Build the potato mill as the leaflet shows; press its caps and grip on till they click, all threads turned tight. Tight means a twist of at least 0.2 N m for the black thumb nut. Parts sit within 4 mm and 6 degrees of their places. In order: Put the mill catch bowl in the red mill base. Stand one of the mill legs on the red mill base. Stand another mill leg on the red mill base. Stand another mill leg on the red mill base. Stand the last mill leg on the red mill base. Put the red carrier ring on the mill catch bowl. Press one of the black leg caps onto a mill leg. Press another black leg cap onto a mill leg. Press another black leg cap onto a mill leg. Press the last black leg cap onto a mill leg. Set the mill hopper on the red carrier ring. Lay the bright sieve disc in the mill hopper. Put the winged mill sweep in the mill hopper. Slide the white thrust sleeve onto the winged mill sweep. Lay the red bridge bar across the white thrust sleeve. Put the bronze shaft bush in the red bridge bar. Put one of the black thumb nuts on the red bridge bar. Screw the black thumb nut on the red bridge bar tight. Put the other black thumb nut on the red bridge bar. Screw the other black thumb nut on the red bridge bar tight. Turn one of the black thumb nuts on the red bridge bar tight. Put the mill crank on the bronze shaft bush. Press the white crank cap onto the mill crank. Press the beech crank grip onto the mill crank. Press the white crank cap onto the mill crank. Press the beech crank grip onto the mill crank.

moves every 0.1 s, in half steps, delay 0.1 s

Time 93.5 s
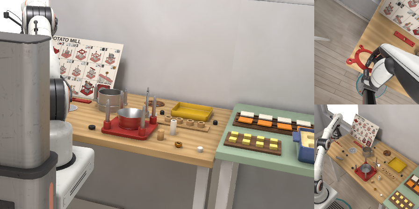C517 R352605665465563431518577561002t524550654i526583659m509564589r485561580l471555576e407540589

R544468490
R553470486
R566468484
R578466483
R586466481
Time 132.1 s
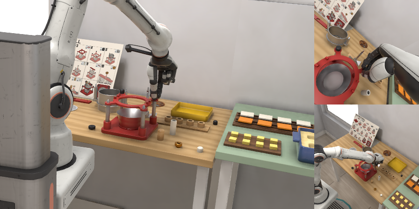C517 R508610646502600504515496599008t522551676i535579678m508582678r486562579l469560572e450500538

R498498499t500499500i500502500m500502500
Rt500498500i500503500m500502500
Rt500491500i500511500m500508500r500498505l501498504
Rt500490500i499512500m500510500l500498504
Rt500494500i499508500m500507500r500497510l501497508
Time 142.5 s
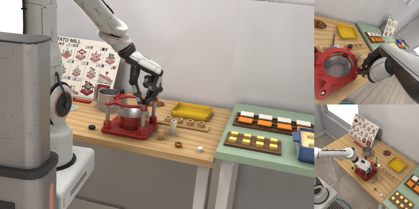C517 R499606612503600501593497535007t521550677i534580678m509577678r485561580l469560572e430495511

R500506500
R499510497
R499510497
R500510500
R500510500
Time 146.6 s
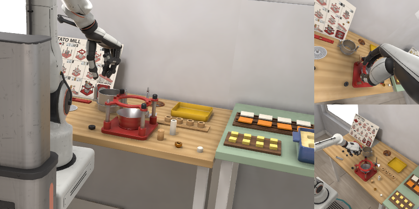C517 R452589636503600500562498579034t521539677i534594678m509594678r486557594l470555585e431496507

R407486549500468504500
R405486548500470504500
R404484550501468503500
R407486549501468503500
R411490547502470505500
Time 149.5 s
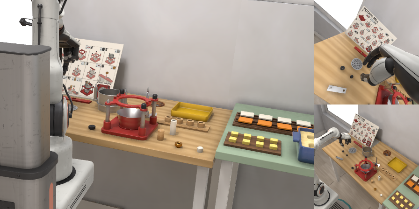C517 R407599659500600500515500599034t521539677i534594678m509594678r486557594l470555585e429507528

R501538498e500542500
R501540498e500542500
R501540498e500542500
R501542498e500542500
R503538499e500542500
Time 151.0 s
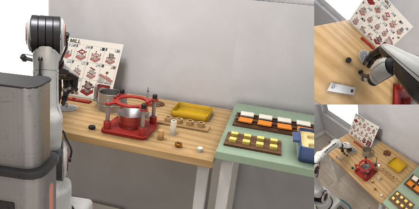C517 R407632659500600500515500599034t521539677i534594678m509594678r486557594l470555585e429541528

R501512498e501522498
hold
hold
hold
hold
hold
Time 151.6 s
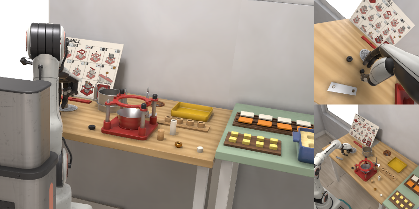C517 R407634659500600500515500599034t521539677i534594678m509594678r486557594l470555585e429546527

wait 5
R504508497500502500500
R505516498
R504522497
R503522499
R501518498
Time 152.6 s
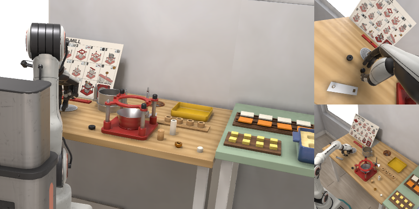C517 R408638659500600500516500599034t521539677i534594678m509594678r486557594l470555585e429546528

R501514498
R501508498
hold
Rt501500500
hold
Rt501502500i500498500m500498500
Rt500504500i500496500m500495500
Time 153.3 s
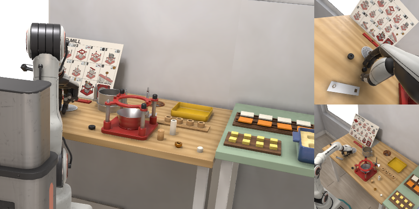C517 R408641659500600500516500599034t521539676i534594678m509594678r486557594l470555585e429546529

hold
Rt500505500i500496500m500495500
Rt500505500i500496500m500495500
Rt500505500i500496500m500495500
Rt500506500i500496500m500495500
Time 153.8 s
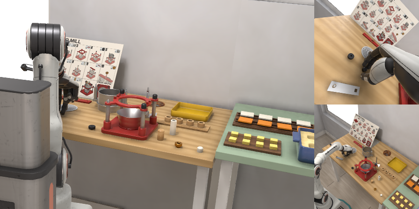C517 R408641659500600500516500599024t521542677i534587678m509586678r486557594l470555585e429546529

Rt501507499i500496500m500495500
Rt501507499i500496500m500495500
Rt500507499i500496500m500495500
Rt500502500i500495500m500495500
Rt501506498i499498499m500498498l500500499
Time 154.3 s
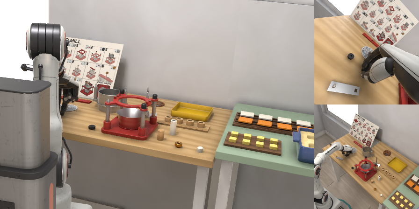C517 R408641659500600500516500599012t521547677i534582678m509579678r486557594l470555585e429546529

Rt502519494i498493497m500493496r500500497l500501497
Rt503532488i497488495m499488493r500500496l501501496
Rt504534487i497484494m499485493r500500496
Rr500500496l501501496
Rr500500496
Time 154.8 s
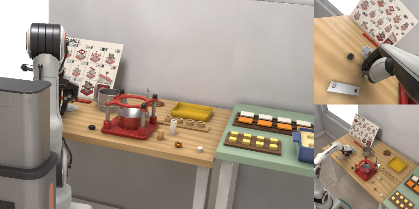C517 R408641659500600500516500599008t521550676i534581678m509578677r486557590l470556581e429546529

Ri496483494r500501496l501501497
Rr500501496l500501497
R504498497500498500500
R511478492500490500500r500501496l500501497
R521456486500482500500
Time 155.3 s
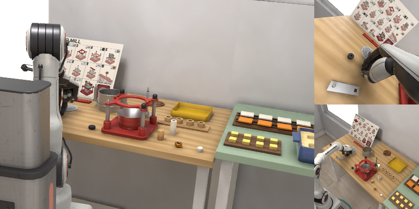C517 R408641658501600500514500599008t521551676i534582678m509578677r486558584l469558576e429546528

R535446478500474500500i497482493r500501497l500501497
R546452470499468502500r500502498
R552456467499466502500
R552456467501466503500
R552460467499466502500r499501499
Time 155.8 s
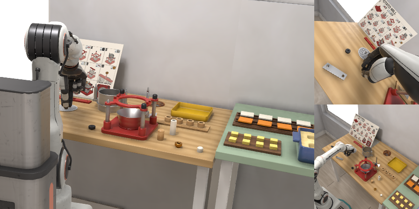C517 R419628652500600501487499599007t521551676i535581678m509578677r486560580l469559573e432545519

R553462465499466502500
R553462465499466502500
R556462464500466500500
R556464464499466502500
R556466464497464501500
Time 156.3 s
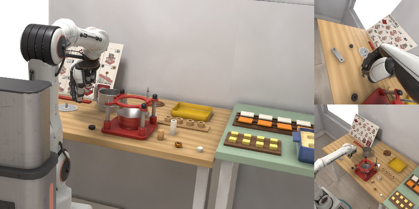C517 R433618642500600502456498590007t522551676i535581678m509578677r486561580l469559572e431545513

R556468464497464501500
R557468463497466501500
R557470463497466501500
R557472463496466500500
R557474463496466500500
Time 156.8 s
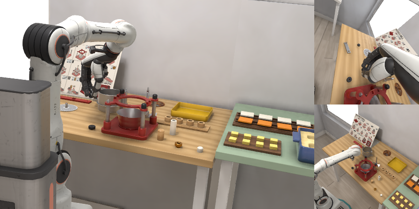C517 R448609633499600504429497570007t522551676i535581678m509578677r486561580l469559572e432545517

R559476464496466500500
R556482464495466502500
R552490467495470502500
R539502474496476500500
R526510482496482500500
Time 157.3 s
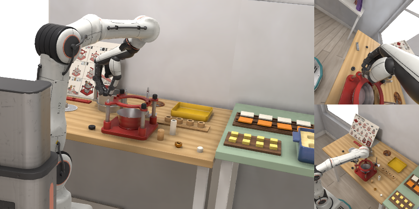C517 R462604624498600504411496546007t522551676i535581678m509577677r486561580l469559572e438546525

R512510491t504530488i495482492
hold
hold
hold
hold
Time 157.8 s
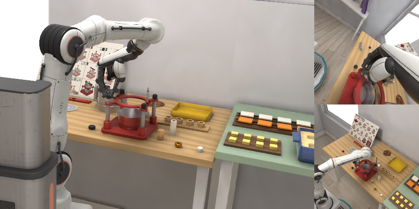C517 R465606622498600502409497541007t522551676i534581678m509577677r486561580l469559572e440547528

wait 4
R501502498
R499508497
R499510497
R501510498
R501510498
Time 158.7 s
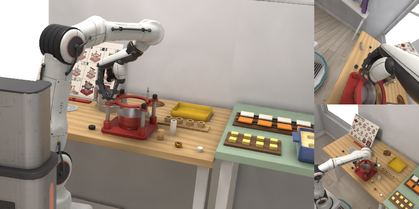C517 R464607622497600501409497541007t522551676i534581678m509577677r486561580l469559572e440547528

R501510498
R498508499
R500510500
R501510498
R501514498
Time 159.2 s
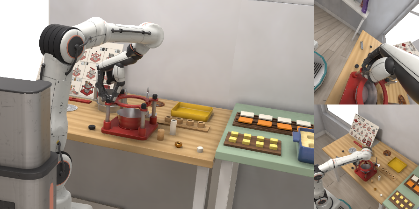C517 R464610622497600501409497541007t522551676i534581678m509577677r486561580l469559572e440547528

R501516498
R501520498
hold
Rt504532487i496484494
hold
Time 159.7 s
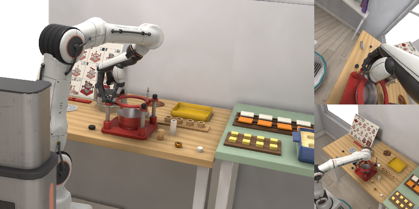C517 R464611622497600502409497541007t522551676i534582678m509577677r486561580l469559572e440546528

hold
R503512499t502516495i498491497m499493497
R503506499t500499500i500499500m500499500
R501502498i500501500m500501500
R501498498t500499500m501502500
Rt500499500i500502500m500503500
R500498500t500498500i500502500m500503500
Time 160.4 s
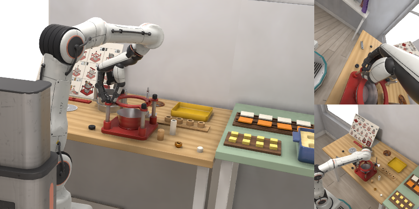C517 R464610622498600501409497541011t522548676i534584678m509578677r486561580l469559572e440547528

Rt500491500i500509499m500513500r500500504l501498503
Rt500492500m500515500r500499506l501496505
Rt500496500i499505500m500510501r500498505l501497507
Rm500502501r500496506
Rr500498505
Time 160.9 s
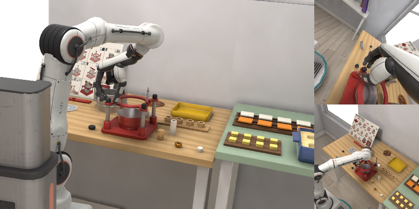C517 R464610622498600501409497541031t521540676i534593677m509593677r486559585l469556578e440547528

R498498499r500498505l501500502
Rr500500503l501500502
Rr500500503l501500502
Rl500500503
Rr500501502
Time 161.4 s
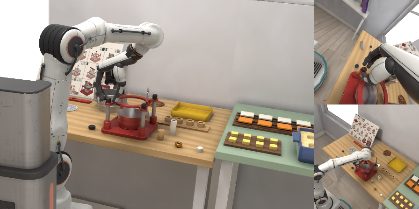C517 R464610622498600501409497541030t522541676i533592678m509592678r486557592l470555582e440547528

R501486498t500493500i500506500m500507500
R500462500t500487500i500512500m500512500
R500452512500506500500t500483500i500516500m500516500
R498462533500520500500t500483500i500517500m500517500
R494476552500530500500t500483500i500517500m500517500
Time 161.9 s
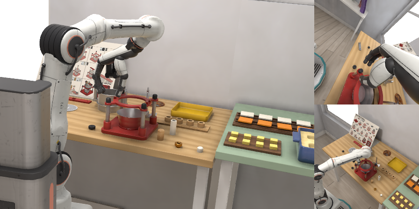C517 R464602626498600501412497547064t521524676i533609678m509609678r486557594l469555584e440547529

R494488561500534500500t500482500i500517500m500517500
R494494561500534500500t500482500i500517500m500517500
R495498563503532499500t500482500i500517500m500517500
R496500562504532497500t500484500i500512500m500516500
R494502561504534497500i500510500
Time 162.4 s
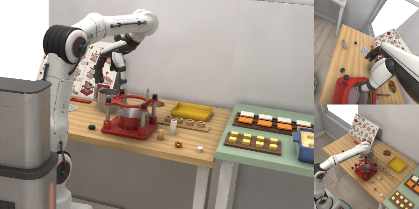C517 R463600641498600500428499569116t521498676i533635678m509635678r486557594l469555584e441547532

R494502561503534499500
R495504563503532499500
R495506563505532498500
R494508561504534497500
R495508559504534497500
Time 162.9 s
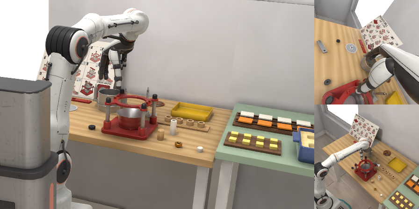C517 R461602660499600499455500590130t521491676i533642678m509642678r486557594l469555584e441549538

R494510561504532497500
R496512562503532499500
R494512561503532499500
R494518561504534497500
R495520559504532497500
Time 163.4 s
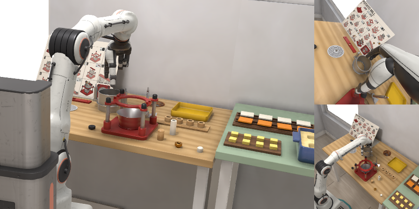C517 R460605675499600499482501598130t521491676i533642678m509642678r486557594l469555584e441551545

R496522557503532499500
R495526554503532499500
R495530550504532497500
R495536543502530496500
R496536532501526498500
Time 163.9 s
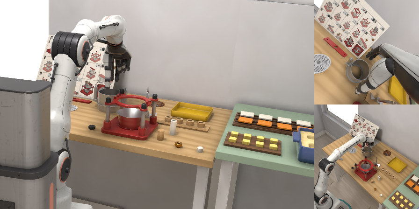C517 R459612690500600500512501599130t521491676i533642678m509642678r486557594l469555584e440555555

R499532515501520498500
R500520504504512497500
hold
hold
hold
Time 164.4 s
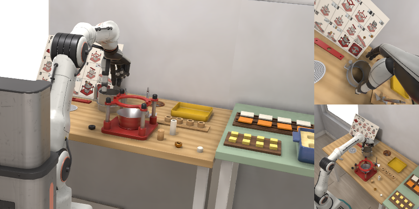C517 R458618693500600500525500597130t521491676i533642678m509642678r486557594l469555584e439556558

R501500498
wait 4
R502498496
hold
hold
hold
R502506496499500502500
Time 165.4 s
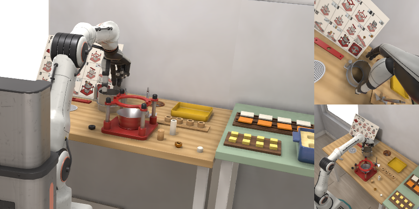C517 R459618693501600500524499597130t521491676i533642678m509642678r486557594l469555584e439556558

R502516496
R502524496
R499524497
R501522498
R501522498
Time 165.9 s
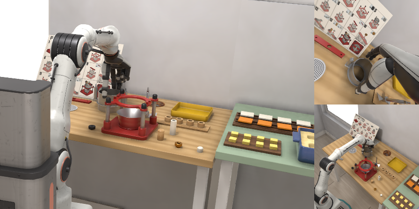C517 R459624693500600500524500597130t521491676i533642678m509642678r486557594l469555584e439556558

R501518498
R499512497
hold
R501500498
hold
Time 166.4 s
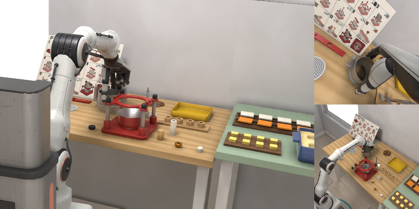C517 R459627693500600500524500597130t521491676i533642678m509642678r486557594l469555584e439556558

hold
Rt500506500i500495500m500495500
hold
Rt500505500i500496500m500495500
Rt500505500i500496500m500495500
Rt500506500i500496500m500495500
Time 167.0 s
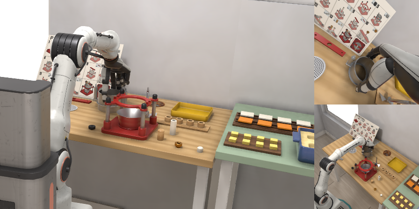C517 R459628693500600500524500597119t521497677i533637678m509637678r486557594l469555584e439556558

Ri500496500m500495500
Rt500505500i500496500m500495500
Rt500501500i500496500m500495500
Ri500496500m500499500
Rt500506500i500499500m500498500
Rt500515501i500495501m500494500r500500496l501501497
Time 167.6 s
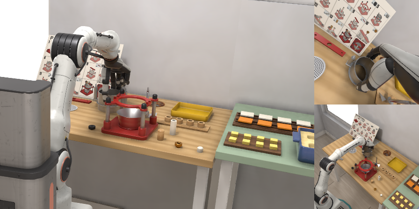C517 R459628693500600500524500597107t522502676i533630678m509630678r486557594l469555584e439556558

Rt501524500i500491501m500490499l501501496
Rt501525500i500489501m500488499r500500496
Ri499488500r500500496l501501497
Rm500487499r500500496l501501497
Rr500501496l501501497
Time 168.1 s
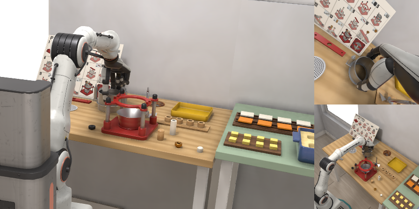C517 R459628693500600500524500597104t522505677i534630678m509630678r486557588l470557579e439556558

Rr500501496l500501497
hold
Rr500501496l500501497
R501496498
Rr499501497l500501497
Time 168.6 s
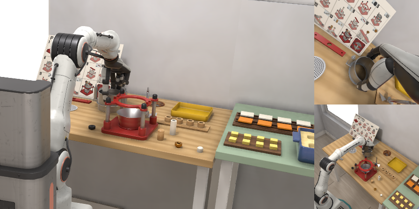C517 R459628693500600500524500597104t522505677i533630678m509630678r486559582l470559574e439557558

hold
Rr499502498
hold
R499490497
R499468497
R502438496
R505414491500502500500
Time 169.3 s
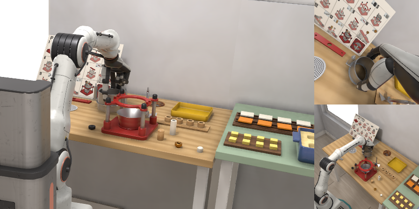C517 R459624693500600500524500597104t522505677i533630678m509629678r485560580l469559572e439556557

R506400485
R511396476
R516398463
R523408449500502500500
R530418437
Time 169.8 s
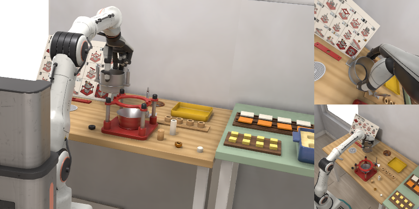C517 R461601688500600500525500597104t522505677i533630678m509629678r485560580l469559572e439555554

R534434425
R539448416
R540462410498502499500
R543474405
R545490401
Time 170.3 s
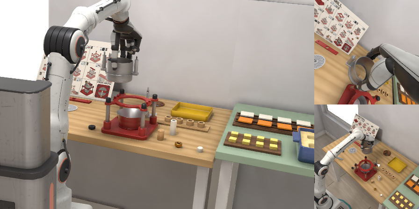C517 R471585668500600501527499596104t522505677i533630678m509629678r485560580l469559572e439549538

R547500402
R542512407
R539520412496502500500
R533528427
R526530444
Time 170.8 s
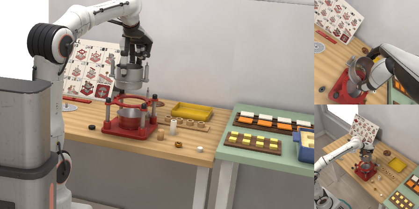C517 R482587643500600501527499596104t522505677i533630678m509629678r485560580l469559572e433545519

R516530463
R510524478
R505512491
hold
hold
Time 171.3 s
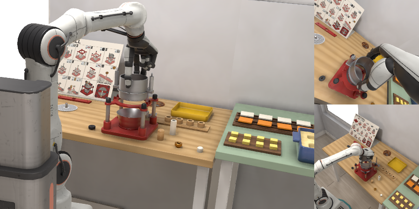C517 R487594634500600500528500596104t522505677i533630678m509629678r485560580l469559572e430545513

hold
hold
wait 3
R499498497
R500500496
R500502496
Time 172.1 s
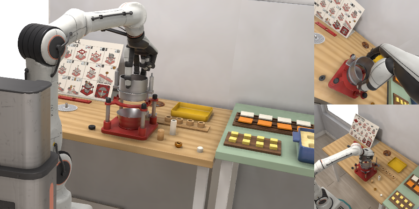C517 R486594634500600499528501596104t522505677i533630678m509629678r485560580l469559572e430545513

R500506496499500502500
R499508497
R499508497
R499506497
R500506500
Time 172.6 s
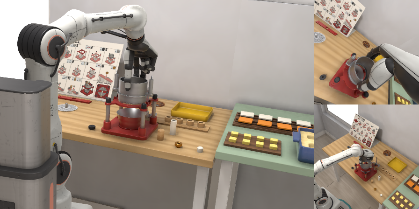C517 R486597633500600498528502596104t522505677i533630678m509629678r485560580l469559572e430545513

R500506500
R501506498
R499506497
R499506497
R500506500
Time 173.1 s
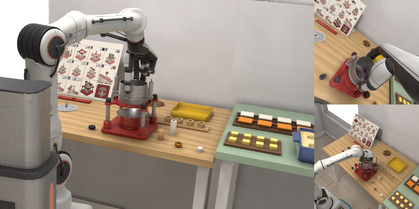C517 R486599633500600498528502596104t522505677i533630678m509629678r485560580l469559572e430545513

R500506500
R498506499
R499506497
R501506498
R501508498
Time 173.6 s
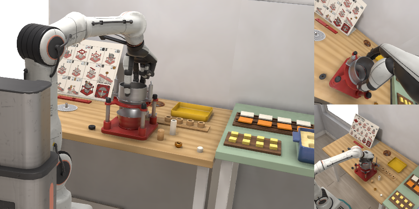C517 R486602633500600498528502596104t522505677i533630678m509629678r485560580l469559572e430545513

R501506498
hold
R498498499
hold
hold
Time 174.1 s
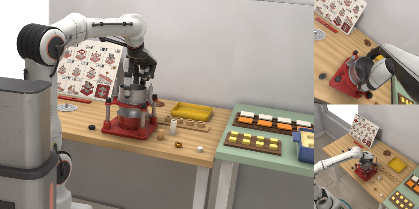C517 R486604633500600498528502596104t522505677i533630678m509629678r485560580l469559572e430545513

R501498498t500518500i499492501m500491500
Rt500506500i500497500m500497500
Rt500499500i500501500m500501500
Rt500499500i500501500m500501500
Rt500499500i500502500m500502500
Rt500498500i500502500m500502500
Rt500494500i500505500m500505500r500499502l500499502
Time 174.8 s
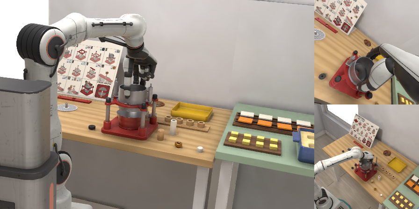C517 R486604633500600499528501596109t521502676i534632678m509632678r485560580l469559572e430545513

Rt500492500i500507500m500507500r501496504
Ri500505500r500498508l501497507
Rr500499506l501499504
Rr500500504l501498507
Rr500500503l501499506
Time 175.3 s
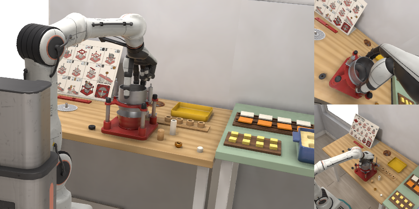C517 R486604633500600498528502596124t521494676i534639678m509639678r486558587l469557578e430545513

R501496498r500500503
R499480497r500500503
R498460499r500500503l500500501
R500444500r500500503
R500440500
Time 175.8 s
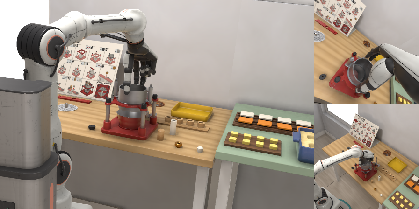C517 R486598633500600499528501596124t521494676i534639678m509639678r486557592l470556584e430545513

R501448498
R499462497
R501480498
R500492500
R500498500
